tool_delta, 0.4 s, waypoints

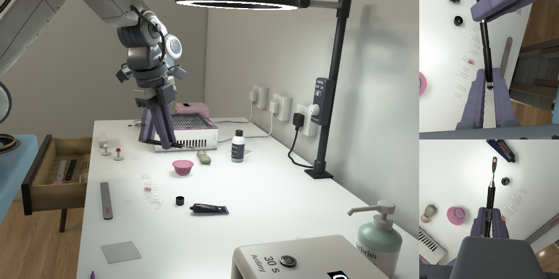R -79 248 747, 22 96 17, -61 27 -74, 9. L -137 261 810, -11 81 -58, -66 -49 -56, 10. Camera 1136, 1 30 95, 100 -5 0

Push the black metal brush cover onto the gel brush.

R499498500501500501492 L502500499500503497490
